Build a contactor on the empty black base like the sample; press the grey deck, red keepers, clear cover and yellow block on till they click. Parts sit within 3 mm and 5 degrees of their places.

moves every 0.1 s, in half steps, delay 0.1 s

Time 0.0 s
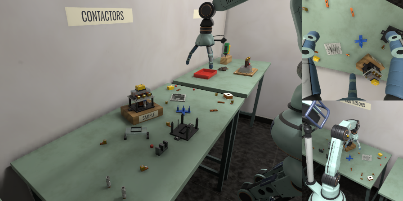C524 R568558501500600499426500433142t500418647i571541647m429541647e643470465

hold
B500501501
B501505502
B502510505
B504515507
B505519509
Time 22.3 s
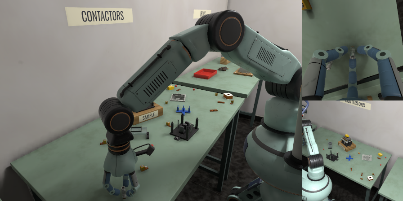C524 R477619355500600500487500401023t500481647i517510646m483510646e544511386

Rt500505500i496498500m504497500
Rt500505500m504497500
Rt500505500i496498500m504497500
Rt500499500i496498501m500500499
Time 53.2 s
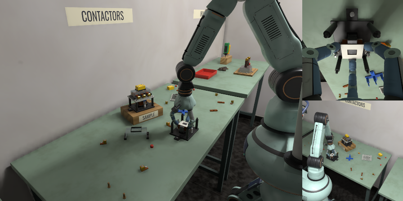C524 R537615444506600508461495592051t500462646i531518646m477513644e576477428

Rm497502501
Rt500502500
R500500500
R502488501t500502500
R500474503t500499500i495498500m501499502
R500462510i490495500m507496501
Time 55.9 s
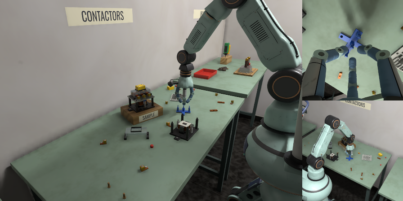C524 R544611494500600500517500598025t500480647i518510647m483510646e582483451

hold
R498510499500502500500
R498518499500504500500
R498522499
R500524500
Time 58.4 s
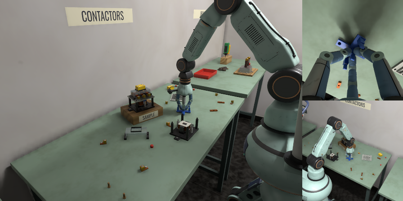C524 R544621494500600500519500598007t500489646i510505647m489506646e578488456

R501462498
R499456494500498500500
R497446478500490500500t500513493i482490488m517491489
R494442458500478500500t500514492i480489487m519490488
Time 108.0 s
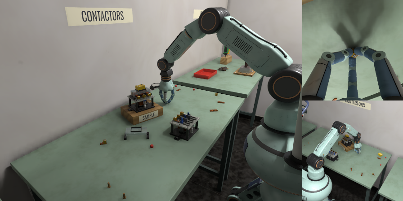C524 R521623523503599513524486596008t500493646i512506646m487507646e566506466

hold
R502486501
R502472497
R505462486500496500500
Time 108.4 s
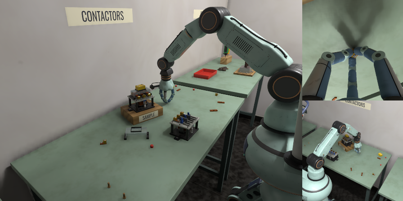C524 R522621523503599513524486596007t500493645i511505646m487507646e566505466

R507460470500492500500
R513462450500484500500
R520466427500476500500
R526468407500468500500
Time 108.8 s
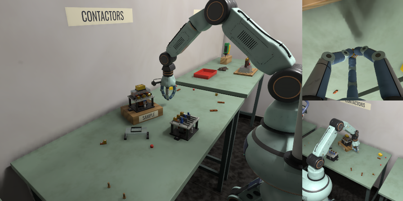C524 R524613514502599514515486598007t500493645i511505646m487507646e570497460

R529468393500460500500
R530468389498454499500
R530470389498452499500
R531470388498450499500
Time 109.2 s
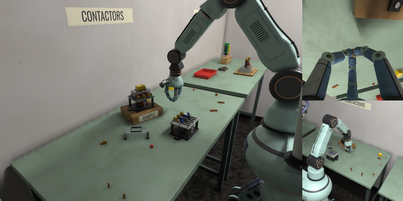C524 R530606492497599514484486598007t500493645i511505646m487507646e577483447

R531470388497448500500
R531470388497450500500
R531470390498452499500t500506497i487496493m513494493
R531470388498452499500
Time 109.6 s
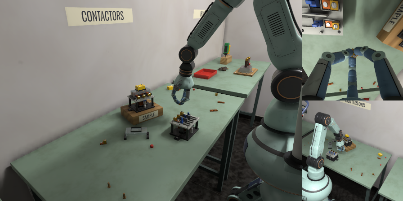C524 R537599467492599512449486585007t500493645i511505646m487507646e589472433

R530472389497456498500
R528486398497464498500
R522502411497472500500
R515522438497482500500
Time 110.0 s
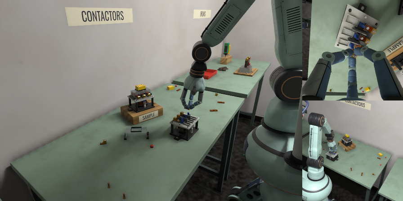C524 R543595444489599509426486566007t500493645i511505646m487506646e601466422

R507534465498490499500
R501536486
R499530494
R501518498
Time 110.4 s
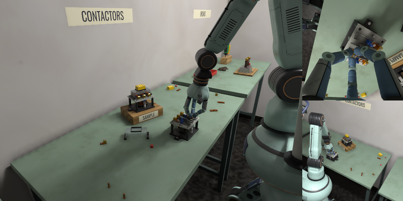C524 R545602437489599508422487561007t500493645i511505646m487506646e599467422

hold
hold
R500506500501498498500
R500512500
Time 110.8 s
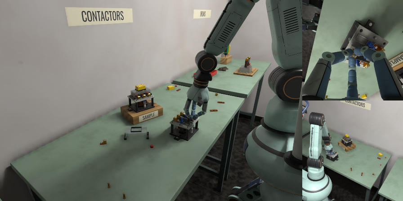C524 R545603437489599508422487561007t500493645i511505646m487506646e597468422

R500512500501498498500
R500510500
R500510500
R500508500
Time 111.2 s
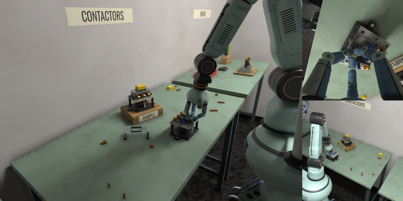C524 R545606437490599508421487560007t500493645i511505646m487506646e594468423

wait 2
Rt500504498i490497496m510496495
Rt500501499i497499498m504499498
Rt500499500i501500500m499500500
Rt500497500i503502500m497501500
Rt500497500m498501500
hold
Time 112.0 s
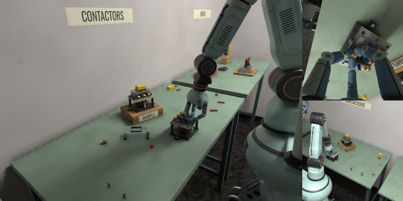C524 R545607437490599508421487560011t500491646i513506646m485507646e593469423

Rt500496500i500501500m500501500
Rt500496500m502500500
Rt500496501
hold
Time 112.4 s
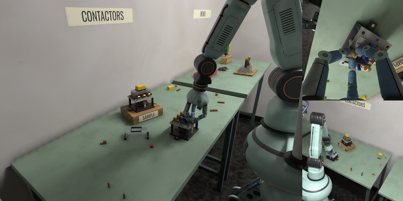C524 R545607437490599508421487560015t500487646i514508646m485508646e593469423

Rm501500500
R500498500
R502488501
R499474502t500497500i502502500m498502500
R493464500
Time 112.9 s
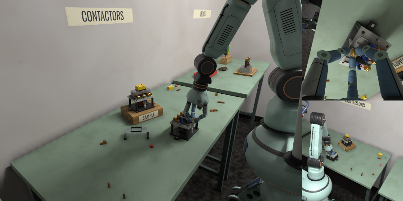C524 R545606437490599508421487560016t500484647i514508646m486508647e594468423

R480460497500504500500
R454466495498510499500t500499500
R429478491496518499500
R406494488494528498500
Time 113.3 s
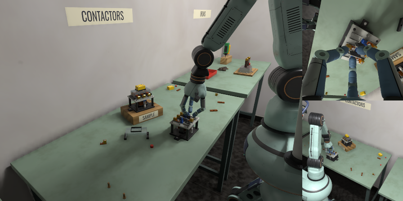C524 R540598437490599508423487563021t500482647i516509646m484509647e598467421

R391506487493536500500
R385514485493540500500
R385516485492544501500
R385518485490546503500
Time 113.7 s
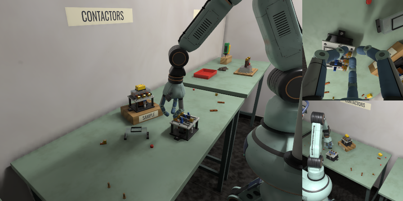C524 R517598434494600505441492580022t500481647i516509646m484510647e582473423

R385518485490548503500
R387516486490546503500
R385516485491548506500
R387518486492548507500
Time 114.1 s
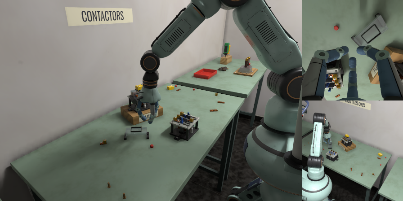C524 R492602431495600501473498596022t500481647i516510646m484510647e564485423

R387518486492546507500
R385516485492544507500
R387516486494540508500
R399520488495534506500
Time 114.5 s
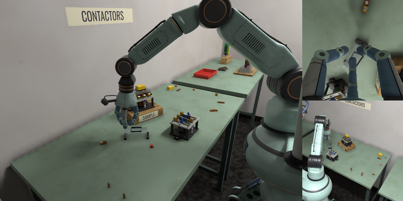C524 R467605427491600497508503600022t500481647i516510646m484510647e549500423

R416524488496526505500
R440528492498518506500
R461532495499512504500
R480530500500506503500
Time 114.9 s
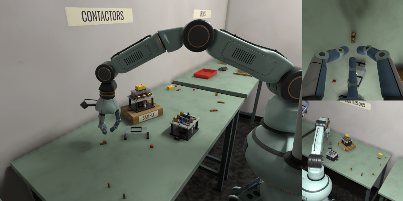C524 R449611425488599497528506596022t500481647i516510646m484510647e538518421

R492528501
R499516502
hold
hold
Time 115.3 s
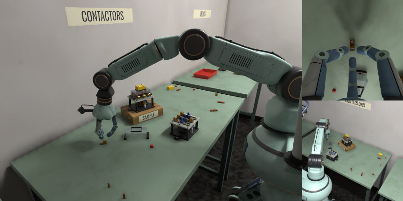C524 R446616425487599497530507595022t500481647i516510646m484510647e536523421

hold
R503508500499502502500
R506518499499506502500
R504522498500504500500
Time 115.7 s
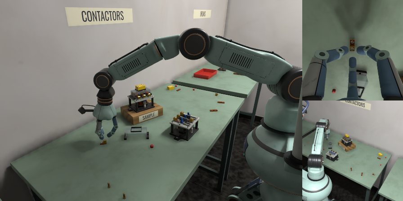C524 R447617425486599497531507595022t500481647i516510646m484510647e536522421

R501526498
R498524499
R500520500
R500510500
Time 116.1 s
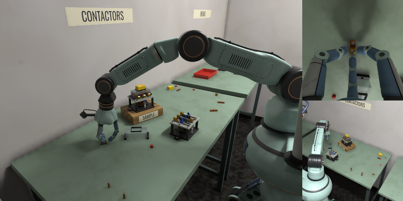C524 R447622424486599497532507594022t500481647i516510646m484510647e535524421

hold
hold
Rt500505500i497498500m504497500
hold
Rt500505500i497498500m504497500
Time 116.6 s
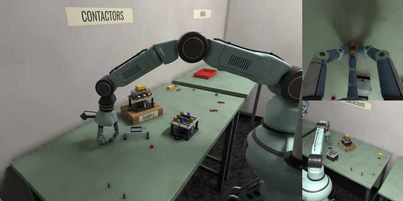C524 R447623424486599497532507594020t500482647i515509646m484509647e535525421

Rt500501500i499499500m505498500
Ri501500500m505498500
Rt500499500m505497500
Rm505497500
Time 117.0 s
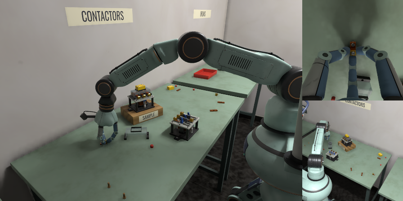C524 R447623424486599497532507594013t500485647i514509647m490506647e535525421

Rm505497500
Rt500504498i496498498m503498497
Rt500507497i492496496m506497495
Rt500505498i494497498m503498497
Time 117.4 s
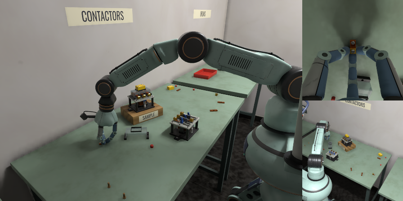C524 R447623424486599497532507594009t500485647i515509646m495503647e535525421

Rt500505498i494496497m504498497
Rt500506498i494495497m505497497
Rt500506497i493494496
Rm506497497
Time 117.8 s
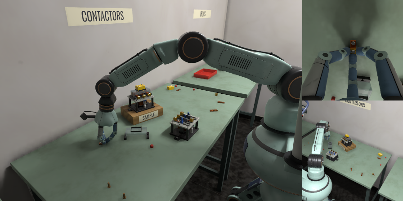C524 R447623424486599497532507594007t500487646i513509646m496503645e535525421

R502498501t500506497i492494496
R502486501
R503472502t500507497i492493495m506496496
R514462501500504500500
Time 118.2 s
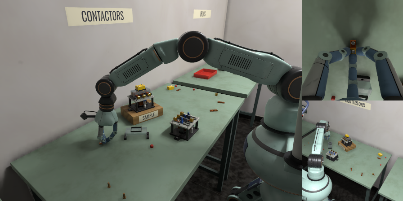C524 R447622425486599497532507594006t500487646i513508646m496503645e535524421

R534462501500506500500i491493495
R559462502500512500500
R582464505500518500500t500508496
R602468508500524500500i490493495m507496496
